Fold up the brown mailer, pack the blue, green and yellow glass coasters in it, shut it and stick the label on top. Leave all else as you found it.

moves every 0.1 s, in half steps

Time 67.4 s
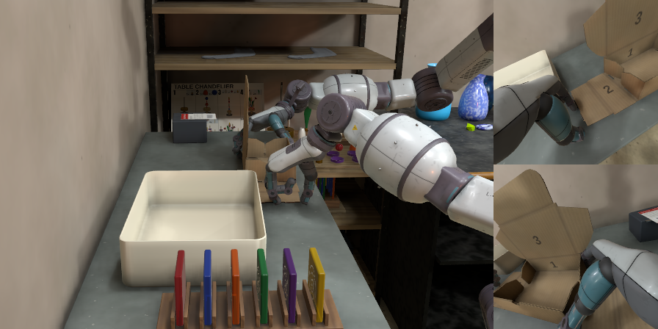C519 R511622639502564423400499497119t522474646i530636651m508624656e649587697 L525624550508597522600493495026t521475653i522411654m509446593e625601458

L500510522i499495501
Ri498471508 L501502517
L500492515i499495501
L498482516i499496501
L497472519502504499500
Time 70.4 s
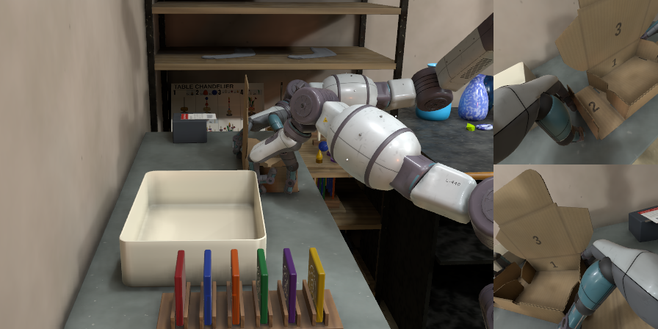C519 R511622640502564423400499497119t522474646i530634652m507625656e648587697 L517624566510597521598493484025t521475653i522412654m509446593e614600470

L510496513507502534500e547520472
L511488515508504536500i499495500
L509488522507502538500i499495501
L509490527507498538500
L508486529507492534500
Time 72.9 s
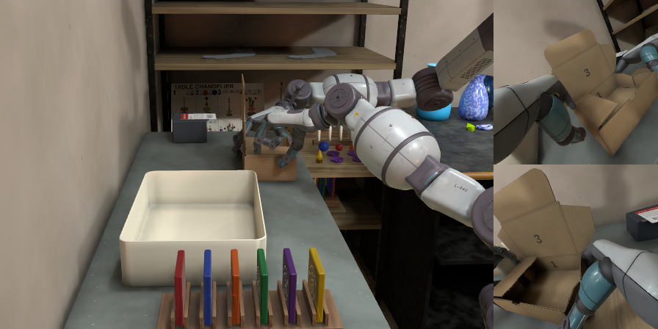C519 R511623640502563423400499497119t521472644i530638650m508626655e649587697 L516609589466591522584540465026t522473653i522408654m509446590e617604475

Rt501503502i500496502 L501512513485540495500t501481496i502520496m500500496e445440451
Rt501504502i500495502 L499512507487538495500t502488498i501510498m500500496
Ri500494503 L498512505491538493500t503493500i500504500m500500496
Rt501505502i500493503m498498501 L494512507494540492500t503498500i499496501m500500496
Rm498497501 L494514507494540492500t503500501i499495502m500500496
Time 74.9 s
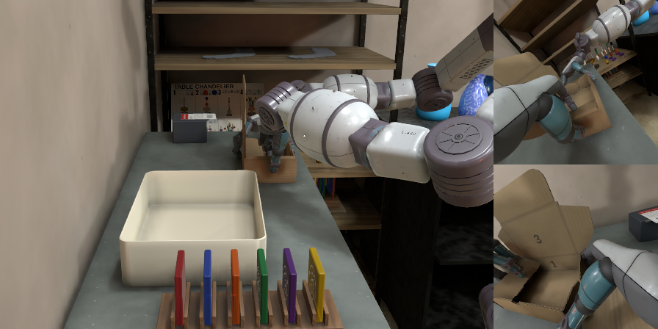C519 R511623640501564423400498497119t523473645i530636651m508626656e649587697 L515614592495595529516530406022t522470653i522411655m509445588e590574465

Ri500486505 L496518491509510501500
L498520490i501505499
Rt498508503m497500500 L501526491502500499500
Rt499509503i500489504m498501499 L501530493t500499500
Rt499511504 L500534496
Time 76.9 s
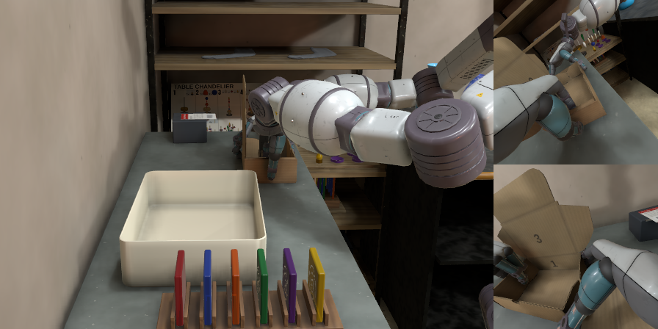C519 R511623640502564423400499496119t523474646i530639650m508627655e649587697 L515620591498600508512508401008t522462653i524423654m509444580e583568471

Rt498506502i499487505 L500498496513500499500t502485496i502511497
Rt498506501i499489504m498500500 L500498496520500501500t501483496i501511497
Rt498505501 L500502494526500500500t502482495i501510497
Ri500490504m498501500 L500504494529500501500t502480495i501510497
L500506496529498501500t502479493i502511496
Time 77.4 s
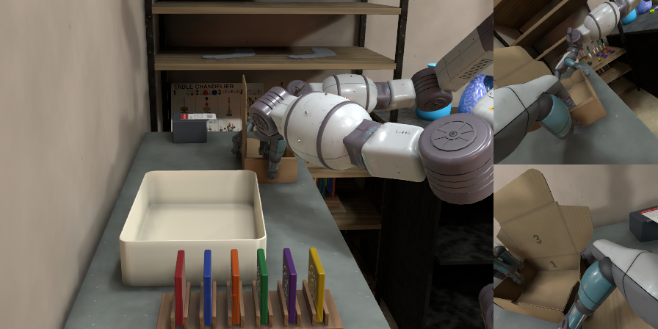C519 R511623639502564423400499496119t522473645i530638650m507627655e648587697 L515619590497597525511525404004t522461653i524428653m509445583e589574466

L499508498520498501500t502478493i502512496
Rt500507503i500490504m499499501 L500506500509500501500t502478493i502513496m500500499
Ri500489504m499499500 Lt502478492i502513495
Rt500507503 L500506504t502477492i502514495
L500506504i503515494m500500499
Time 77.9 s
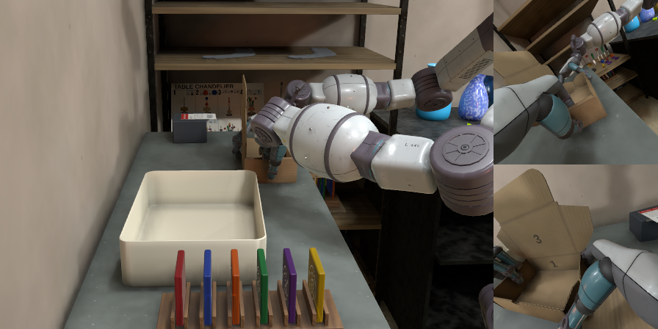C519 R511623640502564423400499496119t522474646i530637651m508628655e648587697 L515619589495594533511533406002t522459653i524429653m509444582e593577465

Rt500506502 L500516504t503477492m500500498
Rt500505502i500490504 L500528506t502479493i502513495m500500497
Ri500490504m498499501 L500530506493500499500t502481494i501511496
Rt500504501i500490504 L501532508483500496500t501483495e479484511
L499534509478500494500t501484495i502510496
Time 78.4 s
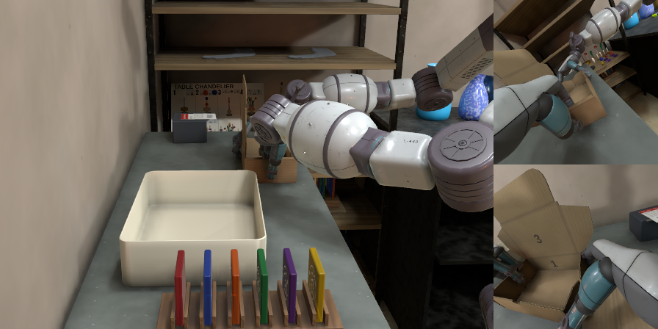C519 R511623640503564423400499496119t522474646i529639650m507628655e648587697 L515619590495596528511528405002t522458653i524429653m509443579e591575466

L499534509476500495500i501509497m500501500
Rt500505502i500488505m498498500 L499536509476500495500t501485496
Rt500508503i500486505m498496500 L501536508476500495500i501508498
Ri501485505 L500536506483500496500t501486496
L500536504490500497500
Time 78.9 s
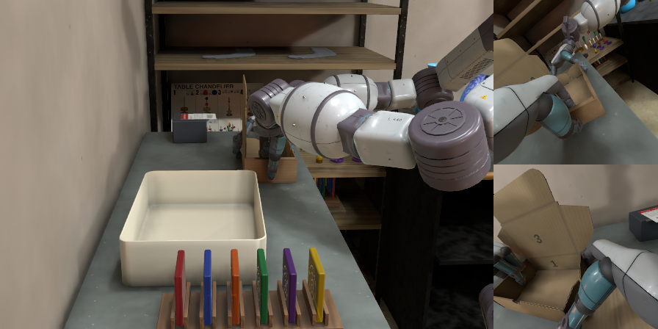C519 R511623640502564423400499496119t522475646i529637651m508628654e648587697 L515620590498599510513511401001t522458652i524428653m509444576e584568470

Ri500488505m498497501
hold
Rt499505502i500490504
Rt500502500i500495502m499499500
Rt500500499i500498501m500500499 Lt501487497i501507498
Rt500500499i500498501m500501500
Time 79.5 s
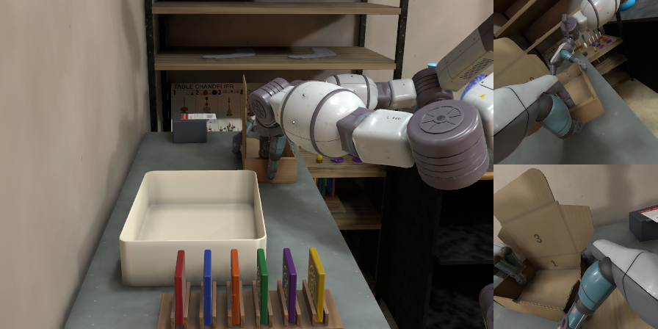C519 R511623639502564423400499496119t522475645i529640649m508629654e648588697 L515620590497600509513509401001t522458653i524428653m509444576e584568470

Rt500499500i500498500m500502500
Rt500499500i500497501m500502500
Rt500498499i500500499m500503499 Lt501487496
Rt503495496i501505496m499508496
Rt499492494i501509492m499514492
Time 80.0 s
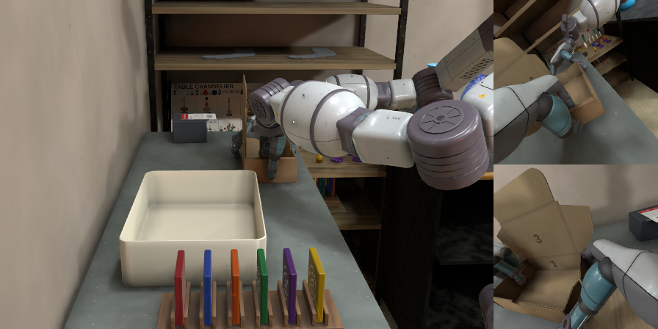C519 R511623639502564423400499497119t524471643i529642648m508635652e648588697 L515620590497600509513509401001t522458653i524428653m509444575e584568470

Rt498489489i501511486m498515489
Rt496493490i501508488m499512491
Rt498498494i500504495
Rt500502498i500500502
hold
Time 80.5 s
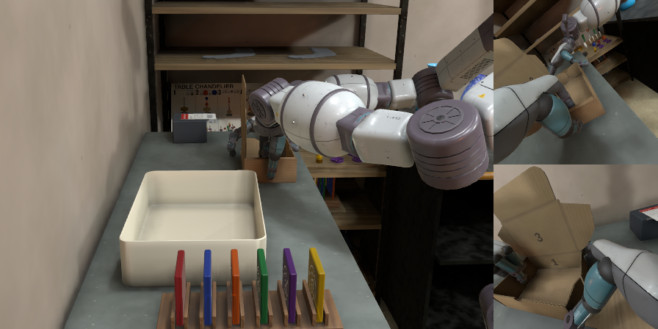C519 R512623639503564423400500496119t519461633i530651639m506649642e648587697 L515620590497600509513509401001t522458653i524428653m509444575e584568470

Rt502501500
Rt503501500i500499501
Rt504501500
hold
Rt504501501
hold
hold
Rt503502502
hold
Rt503503502
Rt503503502
hold
Rt502503503
hold
hold
hold
hold
hold
hold
Rt501502501
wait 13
Rt501502501
hold
hold
Rt502502501
hold
hold
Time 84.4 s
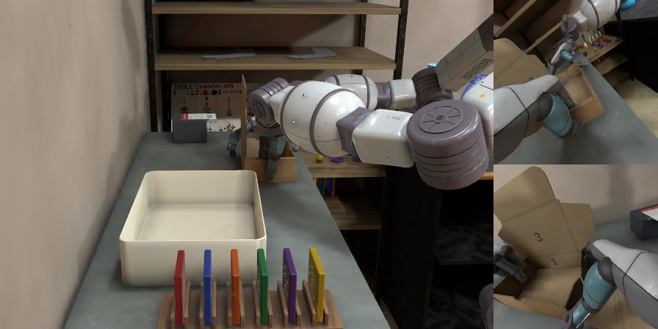C519 R512623639503564423400500495119t521462635i530649640m506649642e648588697 L515620590497600509513509401001t522458653i524428653m509444575e584568470

L501534502494502496500
L501536502489502494500
L501536502490500496500
hold
hold
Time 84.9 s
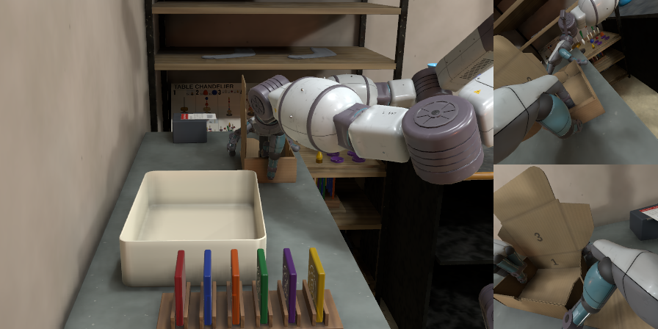C519 R512623639503564423400500495119t521462635i530649640m506649642e648588697 L515620590498600504512504401001t522458653i524428653m509444575e582566472

L502520499503498497500
Rt502502501 L503506497510496498500t502480494i502514495
L503500497513498499500t503473490i504522491
L502496499515500500500t504472489
Rt500501501 L504496498520500502500t504470489i504522491
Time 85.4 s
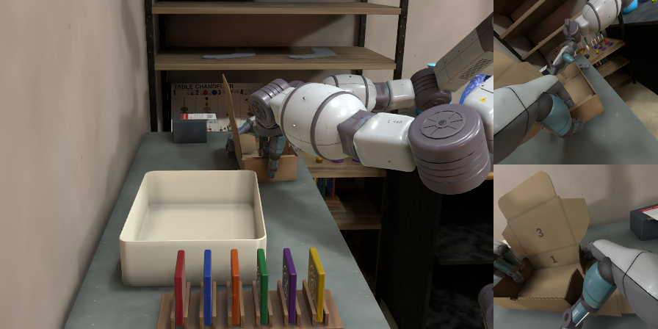C519 R511623639503564423400500496119t523463635i530650640m506649642e648588697 L515619590498599514514514402000t523456653i525432652m509443578e585569468

Rt499499500 L504502494527500502500t502471489
Rt499503502i500496502m500498501 L502504495529500503500
Rt499507504i500493503m500496501 L500508494527500502500t501475490i503518492
Rt499509506i500492504m500495502 L500506496518500501500t502472488i504519491
Lt501473489i503519492
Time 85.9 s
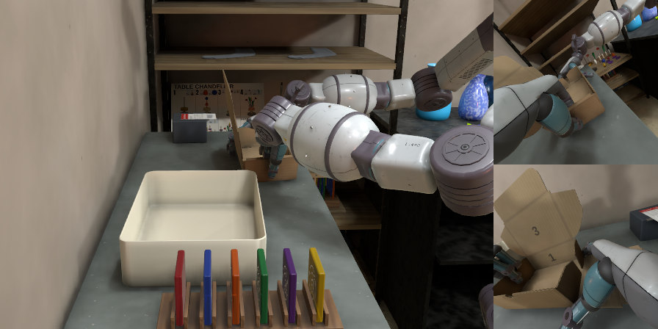C519 R511623639503564423400500496119t523467639i530647641m506646643e648587697 L515619590495594533513533407000t523456653i526432653m509443579e593577464

Rt499505503
Rt499504502i499493503m499497501 Lt501474490i502518492
L501508502t501477491i503515493e502500499
Rt499503502i499494503m499498501 L501518502t500480493i502512495
Rm500499501 L499528503t500482494i502510496
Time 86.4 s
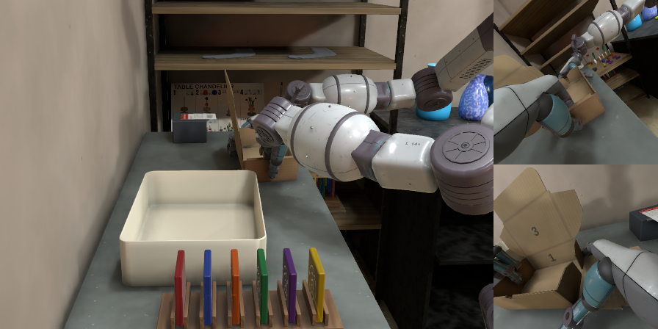C519 R511623639502564423400499496119t521468640i530646642m506645643e648587697 L515619590494594533513533407000t522456653i525432653m509443578e593576464

Rt500502501 L499530503492498497500t500483494i501509497
Rt502501501 L498528505482498494500t501484495i501508497
Rt502500500 L496530506478500494500t501485495
Rt502500500i500496502 L498530505478500494500t501486496i501507497
Rt502499500 L498530505477500492500
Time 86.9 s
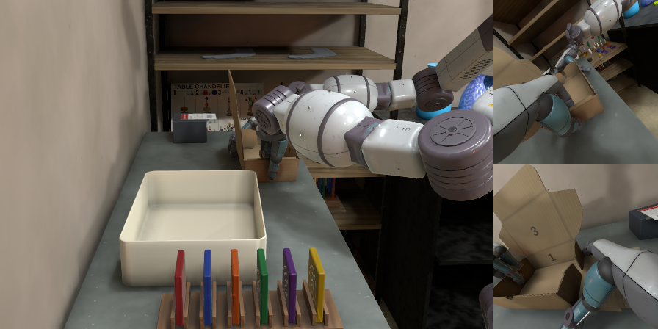C519 R511624640503564423400500496119t521468640i529645642m506645644e649588697 L515620590496598517514517403000t522455652i525431653m509444575e588571466

Rt502499500 L498532505477500492500t501487496
Ri500497502 L497532503485500495500t501488496
Rt501499499
hold
Rt500499499i501497501m499500500
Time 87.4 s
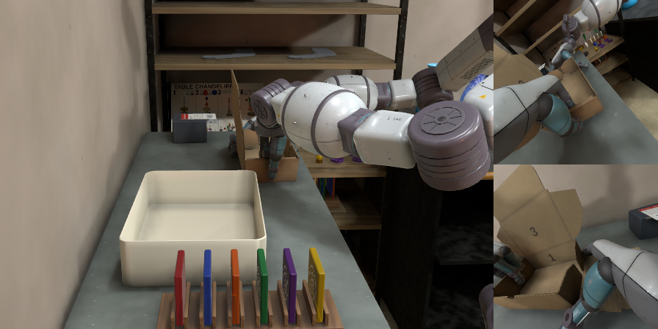C519 R511624640503564423400500497119t522466639i529646643m506644644e649588697 L515620590497600509514509401000t522455652i525431653m509444575e584568470

Rt500499500i501498501
hold
Rt499502501m500501500 L502530499496498495500
Rt499498499i501504497m500506497 L506534498491492495500
Rt499500501i502505497m500507497 L508536499490490496500t501494498i501504499m500500502
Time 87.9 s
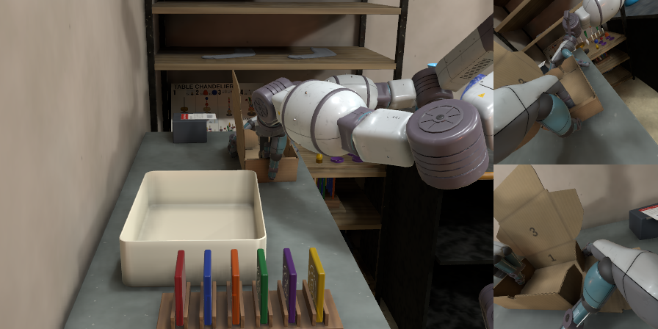C519 R511624639503564423400500496119t522466639i529647641m505648643e649587697 L515621590498600506518506402000t521455652i525430653m509444575e584568470

Rm500505498 L508536499492494497500t501500500i500501500m500500501
Rm500501500 Lt501501500i500501500m500500501
Ri500499500m500499500 L506530498t501501500i500499500
L505514496t501499500i500500499
L507482495504500498500t501499500m500500502e502492484
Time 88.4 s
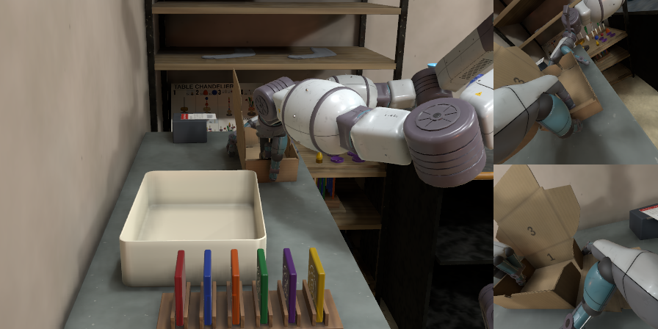C519 R511624639503564423400500496119t521466640i530649640m506650641e648588697 L516621590499600503519503402001t522458653i525429653m509444574e583567470

L505464496507498501500t501503500i500496500m500501503e502488480
L498470496t500509500i498489501m500501503
L502492499502500499500t500512500i498485502m500502511
Lt499508500i498490501m500501509
Li499496501m500503510
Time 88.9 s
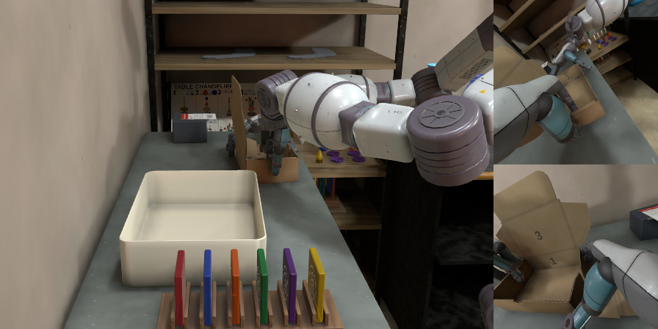C519 R511624639503564423400500496119t521466640i530649640m506650641e648587697 L516616590498600506520506402017t522468653i523415654m509446585e583565468

Lm499500508
Lm499499507
Lm500500503
L502502499m500499502
hold
hold
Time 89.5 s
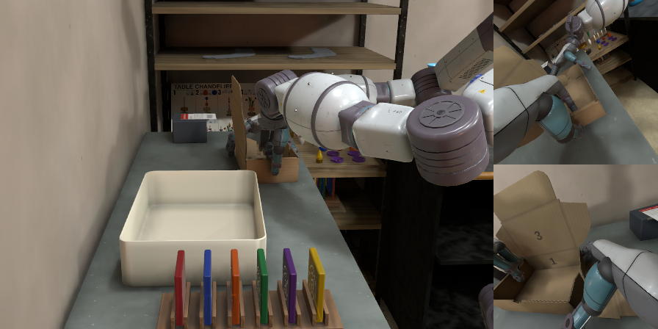C519 R511624639503564423400500496119t521466640i530649640m506650641e648587697 L516616590498600506520506402017t521468653i523416655m509446592e583565468

L496504506492492497500t500502500i500498500
L494502511483486496500t500503500i500497500
L495496513486492497500t500505500i499495500
L497494510493498499500t500502500i499498500
L499498509495500498500t500504500i499496500
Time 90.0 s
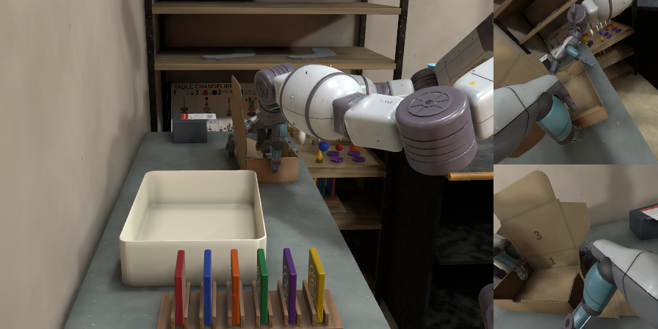C519 R511624640503564423400500496119t521466640i530649640m506650641e648587697 L515615592501600497526497403023t521472653i522412655m509446593e580563472

Rt500499499i500501499m500501499 L497500510496500500500t500502500i500498500
R500498500 L497502510496500500500t500505501i499495500
R500496500 L497504510t500502501i500499500
R500496500 L497504510497500499500t500504500i499496500
R500496506 L499504509496500500500t501501500i500499500
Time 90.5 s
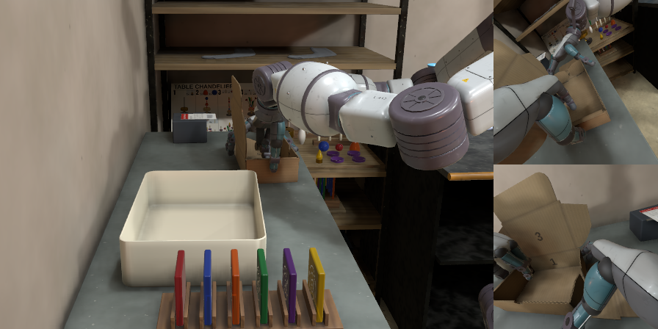C519 R511623639503564423400500496119t521465639i530650639m506651640e648587697 L515616594502600494526493404030t521477653i522407655m509446593e578562476

R501478534502500499500e499480520 L499504509496500500500t501504500i500496500
R500454563504498500500e498462533 L497506510495500498500t500501500i500499500
R502442575515490500500 L497514510t500504500i500496500
R507444571525484498500 L498524512497500499500t500506500i500494500
R508444566530482499500 L500530506t500509500i500492500
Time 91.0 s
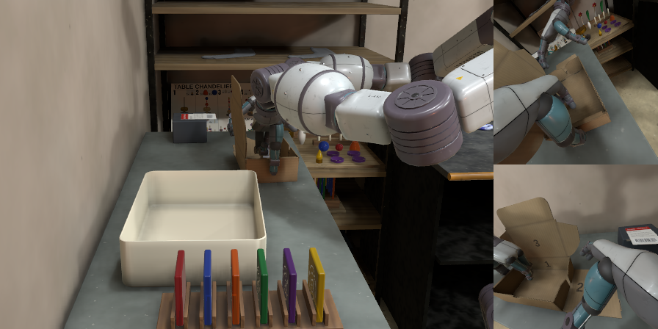C519 R512611656509574433401501488119t521465639i530650639m506651640e647577705 L514619597503599490526490404039t521483653i522401655m509446593e576562481

R508444562530484499500 L500526500
R507452553527486498500 L499524498t500503500
R507464543521488498500 L502522499
R503482523 L502518499
R499496509504498498500 Li500498500
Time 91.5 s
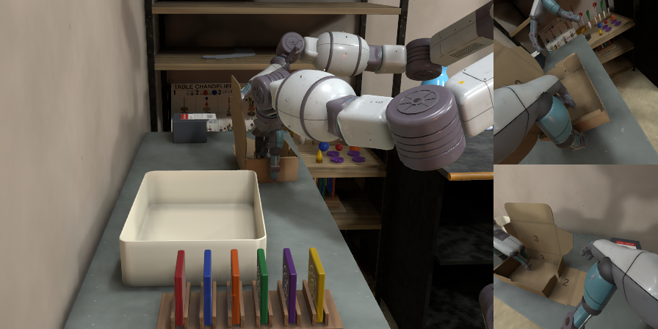C519 R514601668515584448402505479119t521465639i530650639m506651640e643565711 L514622597502600492526491404045t521488653i521399654m509446593e578564481

hold
hold
Li500496501
hold
R497498499 Li501495501
R497496499
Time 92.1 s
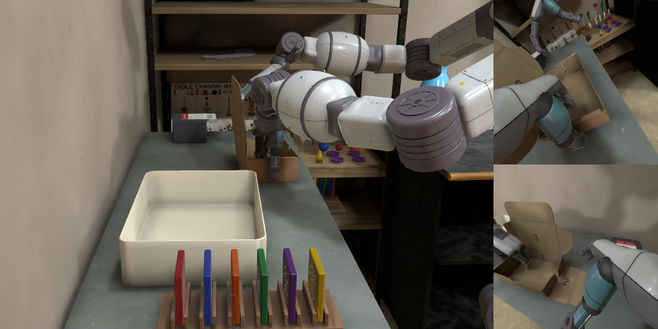C519 R514601668516585449402506479119t521465639i530650639m506651640e643565711 L514622597502600492526492404045t521488653i521399655m509446593e578564481

Li501494500
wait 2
Ri499500501 Li500494500
Rt500502503i498497504m500489503 Li500493500
Rt504508507i495491509m500451502
Rt499515510i493484511m501417478
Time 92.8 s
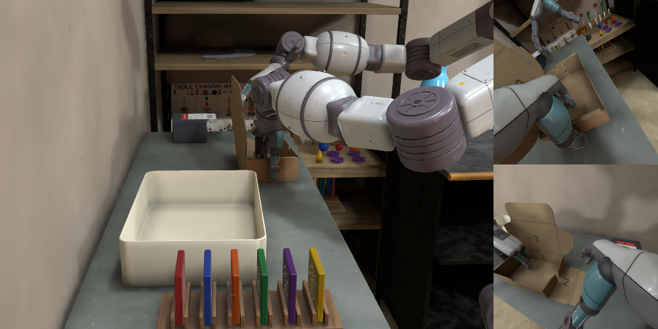C519 R514601667516585449402506479119t523469644i527646645m505621644e643565712 L514622597502600492526492404045t521488653i521398654m509446593e578564481

Rt501518509i494479511m503420455 Li500493500
Rt501514506i496486506
Rt500508503m502484475 Li500492500
Ri499499500m500497492
Rm500498493
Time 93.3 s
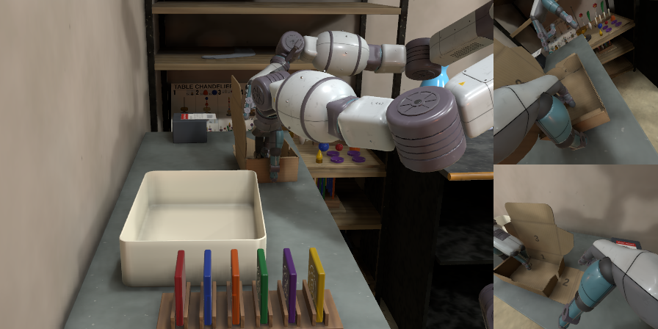C519 R514601667516585449402506479085t522486652i522626654m508556598e643565712 L514622597502600492526492404045t521488653i521398654m509446593e578564481

hold
Rt500504501i500499500 Li500492500
R494514522510498503500t500509502i500496501
R490534554523494504500t500512501i500493500 Li500491500
R486556566534492503500t499512500i499494499
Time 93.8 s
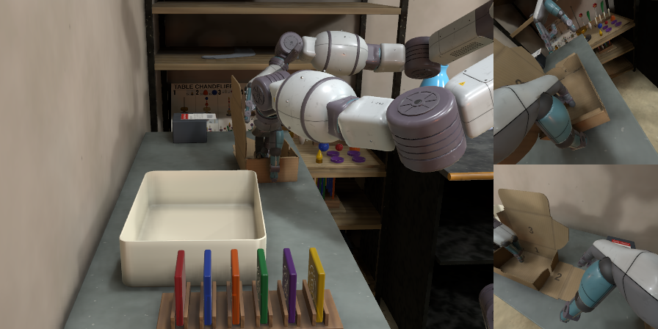C519 R513605675516590459403506477070t522496653i522618656m508554593e642564712 L514622597502600492526492404045t521488653i521398654m509446593e578564481

R487570557536490505500t499511500i500493499
R490578539532492504500t499510500i500492499
R494580522523494504500t500511500i500491500
R496566512514498503500t500512500i500489500e500510496 Li500491500
R498544505t500511500i500489500
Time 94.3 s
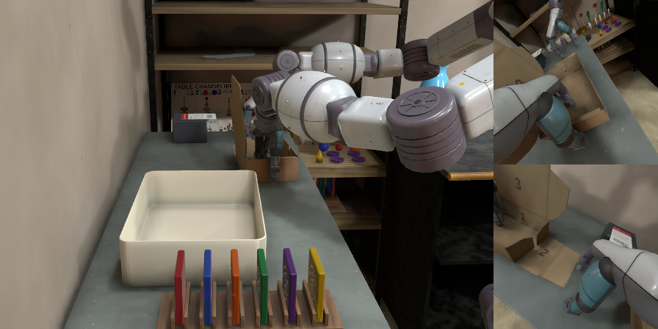C519 R511624684514597480404508474046t521513653i522605655m508554593e641566710 L514622597502600492526492404045t521488653i521397654m509446593e578564481

R499520503t500510500i500489500
R503518501t500509500i500488500 Li500491500
Rt500508500i500488500
Rt501505499i501491499m500500498
Rt502517497i503479497m500500496
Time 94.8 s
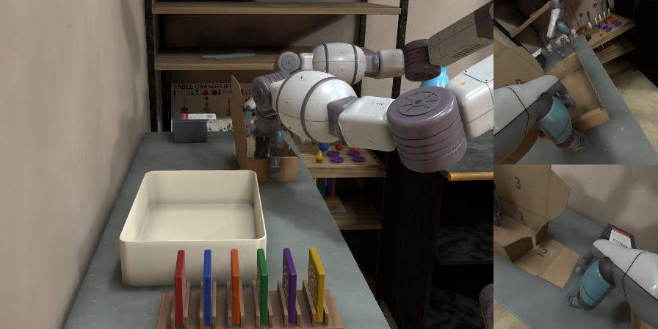C519 R511624684512597480404506474030t522525653i522596654m508554592e641566710 L514622596502600492526492404046t521488653i521397655m509446593e578564481

Rt503529493i505468493
Rt502529492i504468492m500500496
R498508496t499489503i498511503m500500503
R497498488t498476506i496523506m500500503
R501496482
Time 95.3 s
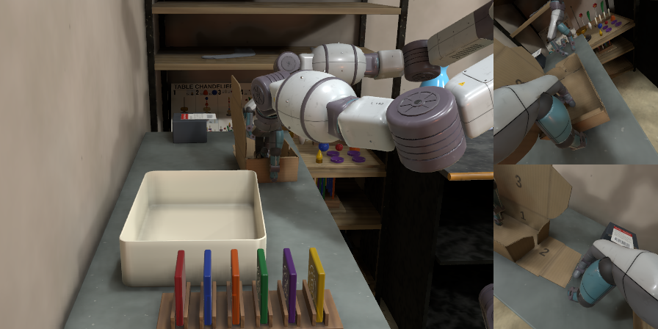C519 R512624682513597480404508474018t522530653i523583653m509554592e641566710 L514622597502600492526492404045t521488653i521397655m509446593e578564481

R503504481t499490501i497517502m500500502
R500504485i498512502
R498496486i499511501
R499486487i499509501
R499476487
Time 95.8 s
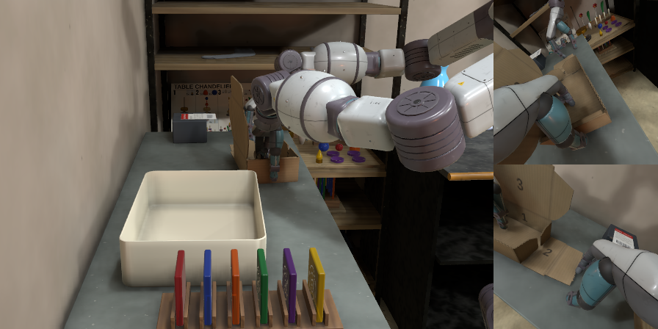C519 R512622680514597481404509475031t521525653i521597655m509554593e642566711 L514622597502600492526492404048t521488653i521394655m509446593e578564481

R498470484498496501500t500501500i500501500 Li500495500
R497468477497490503500i500499500 Lt500494499i501506500m500500499
R498470473497486503500i500498500 Lt500486499i501515500m500500496
R496474465495486504500i500497500 Lt501477498i502523499
R498480458495486504500i501497500 Lt502476498i503524499m500500496
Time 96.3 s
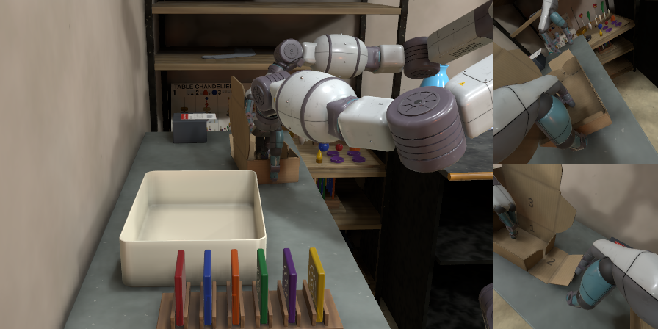C519 R512612675511598481406504467028t521525653i521593655m509554593e641564712 L514622597502600493526492404044t521488653i521402654m509446589e578564481

R504486451496486502500i500498500 Lt501479499i502517499m500500496
R506498450499484498500 Lt501486499i501502500m500500496
R504510453498484496500 Lt501492500i500492501m500500496
R505522459498488496500i500501500 Lt501496500i500490501m500500496
R504534468 Lt500498500i499488501m500500496
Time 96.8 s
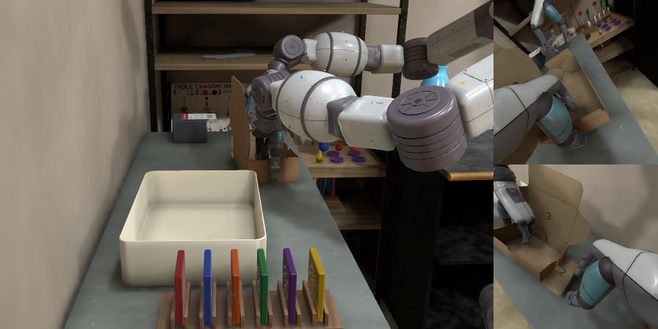C519 R513609663510598480409501458026t521525653i522589654m509554593e639565710 L514623596502600491526491404035t521485653i523412654m509445583e578564481

R504538479 Lt500499500i499487501m500499497
R503536492i499504501 Li499487501m500499500
Ri498504501 L497514508497500499500t501500500i499487501m500500503
Li499487501m500501505
Ri497504501 Li499490501m500501505
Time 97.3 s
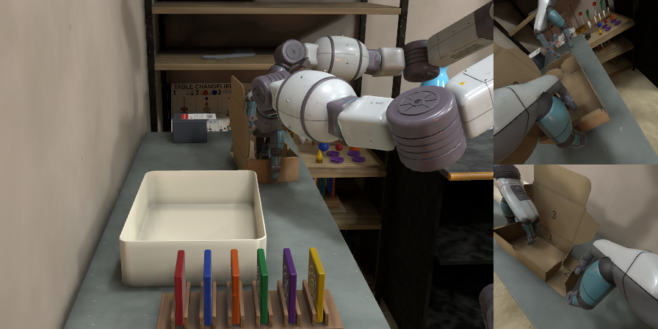C519 R514613662512597480410502457027t521526653i522592655m509554593e640567709 L514623597502600491526491404037t522485653i523410654m509446585e577564481

R496514502502500495500 Lt500499500i499490501m500500509
R491504504i499501500 Lt500501500i498483501
R472520516503494497500i499500500 Lt499502500i498481501
R454534530502492495500 Li497479501
R446546531504498490500i499499500 Li498481500
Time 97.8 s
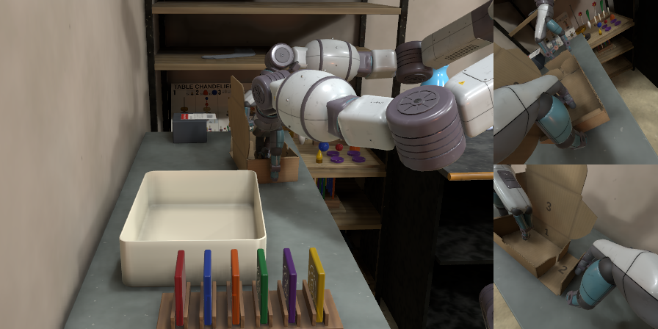C519 R507617666516597482411506454027t521526653i521593655m509554593e633567705 L514622597502600491526491404043t521487653i522402655m509445593e577564481

R451550522506504489500 Li498482499
R473542507505504491500i500498500 Li498483499
R492528497505504496500 Li499487499
R503514486e503500503 Lt500499500i500492500
R508514482499500503500 Li501497500
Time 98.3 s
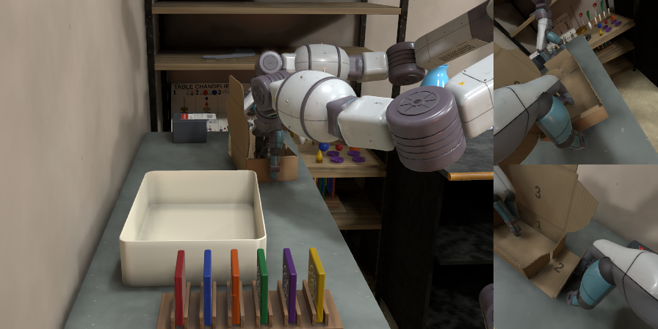C519 R503623666519597485410511457026t521526653i522590655m509554593e626567700 L514622597502600492526492404050t521488653i519388654m509445593e578564481

R508508488491500515500i500501500 Li501499500
R508502494486500525500 Li502501500
R510494494483498533500 Li502501501
R511490491484498535500 Li502502501
R512492487483500533500i500501500 Li502502501
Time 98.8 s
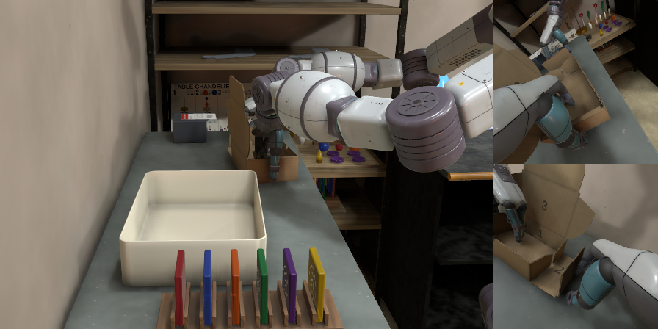C519 R504622665494596473411483458026t521526653i522590655m509554593e639573704 L514622597502600492526492404048t521487653i521392655m509445593e578564481

R511490480483504533500 Li502502500
R509484481484514530500 Li501502500
R510478483489520526500i500502500 Li501501500
R509474481492518518500
R508476482494514511500 Li501501501
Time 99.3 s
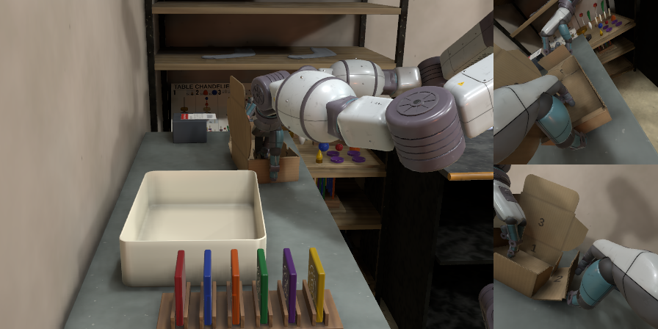C519 R505616660469589467413459473027t521526653i522591655m509554593e655580707 L514622597502600492526492404047t521487653i521395654m509445593e578564481

R503486486498508505500 Li501502501
hold
Li501503500
R500504500498500501500t502500500
Ri500499499
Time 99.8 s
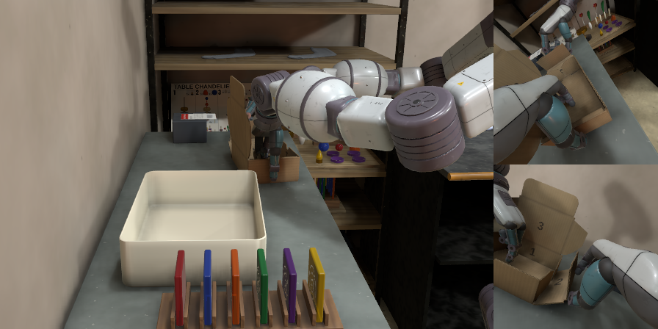C519 R506615659466588467413458475027t520525653i522592655m509554593e657580707 L514622597502600492526492404047t521488653i521396654m509445593e578564481

Lt501500500
R498500494t502497500i499501499 Li501503501
R493494477500498500500t502495500i499504500 Lt501499500
R490488459500496500500t503495500 Li501504501
R494488453499496498500t503493500i499507500e482500494
